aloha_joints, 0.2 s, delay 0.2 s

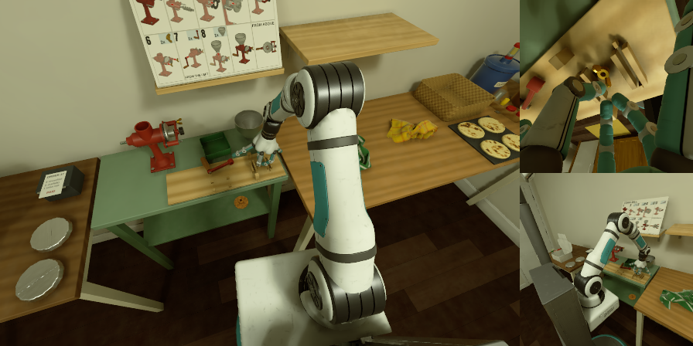R joints -2 40 98 17 45 160, 610 74 49, -3 21 -98, -99 -16 0, 14, tips 0 -15 147, 110 -36 132, 9 12 147, -9 12 146, -112 -37 129. Torso joints 712. Base. Head -9 54. Camera 15 175 789, 58 -10 -81, -16 -99 0
[-0.038, 0.690, 1.708, 0.300, 0.790, 2.801, 0.09, 0.000, -0.015, 0.147, 0.110, -0.036, 0.132, 0.009, 0.012, 0.147, -0.009, 0.012, 0.146, -0.112, -0.037, 0.129, 0.712, 0.000, 0.000, 0.000, -0.162, 0.941]

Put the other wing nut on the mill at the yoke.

[-0.038, 0.712, 1.708, 0.307, 0.769, 2.791, 0.09, 0.000, -0.015, 0.147, 0.114, -0.037, 0.128, 0.009, 0.012, 0.147, -0.009, 0.013, 0.146, -0.112, -0.037, 0.130, 0.712, 0.000, 0.000, 0.000, -0.162, 0.941]
